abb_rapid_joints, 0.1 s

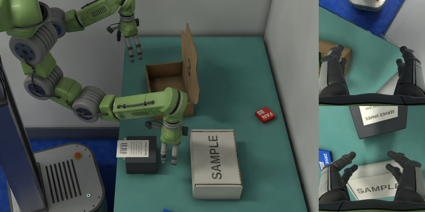R joints 37 -1 56 61 111 159 14, 441 -463 111, 0 1 -100, 49 87 1, 73, tips 18 -45 146, 18 44 146, -18 44 146, -18 -46 147. L joints -13 -23 78 61 113 156 43, 455 108 120, 0 0 -100, -12 99 0, 126, tips 18 74 146, 18 -74 147, -18 -74 146, -18 74 146. Torso joints 706. Base. Camera 99 -1330 1355, 22 64 -74, 95 -32 0
T_ROB_R: MoveAbsJ [36.7,-0.6,56.2,61.1,111.1,158.9,13.5], vmax, fine, tool0;
T_ROB_R: g_MoveTo 73.3;
T_ROB_R: Set_thumb [18.5,-45.0,146.3];
T_ROB_R: Set_index [18.4,44.3,146.2];
T_ROB_R: Set_middle [-18.4,44.2,146.1];
T_ROB_R: Set_ring [-18.4,-45.6,146.5];
T_ROB_L: MoveAbsJ [-13.4,-23.0,78.3,60.7,112.6,156.3,42.8], vmax, fine, tool0;
T_ROB_L: g_MoveTo 126.1;
T_ROB_L: Set_thumb [18.1,74.1,146.3];
T_ROB_L: Set_index [18.4,-73.9,146.5];
T_ROB_L: Set_middle [-18.4,-74.2,146.4];
T_ROB_L: Set_ring [-18.4,74.1,146.4];
Set_torso [705.8];
Set_base [0.0,0.0,0.0];

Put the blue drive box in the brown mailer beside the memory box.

T_ROB_R: MoveAbsJ [44.3,6.0,50.5,59.1,113.8,154.8,12.7], vmax, fine, tool0;
T_ROB_R: g_MoveTo 73.6;
T_ROB_R: Set_thumb [18.5,-44.8,146.3];
T_ROB_R: Set_index [18.4,44.6,146.2];
T_ROB_R: Set_middle [-18.4,44.5,146.1];
T_ROB_L: MoveAbsJ [-13.5,-23.0,78.4,60.6,112.4,156.3,42.8], vmax, fine, tool0;
T_ROB_L: Set_thumb [18.2,73.4,146.7];
T_ROB_L: Set_middle [-18.4,-74.1,146.5];
T_ROB_L: Set_ring [-18.4,74.0,146.4];
